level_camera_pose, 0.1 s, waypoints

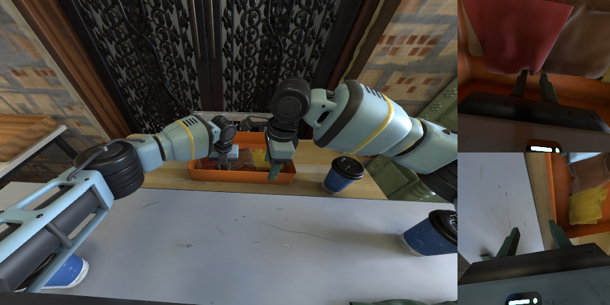R 123 349 289, 0 100 -1, 5 1 100, 60. L -20 509 411, 0 100 0, 100 0 -5, 26. Base. Head 3 45. Camera 514, 0 71 71, 100 0 0
R531587322500600499505501600060 L495627353500600500600500495026 B500500500 E500500

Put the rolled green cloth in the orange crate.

L495617353500600500600500495026 B500501500 E502500
